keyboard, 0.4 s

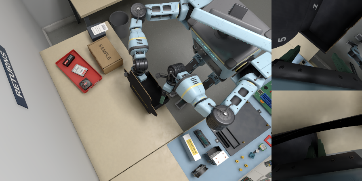R 10 1090 485, -10 99 -4, -55 -2 83, 9. L 185 1003 342, -13 92 -37, 56 37 74, 108. Base. Camera 1958, 0 94 35, 100 0 0

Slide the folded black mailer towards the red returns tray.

R> x8 B 22 -50 4.8
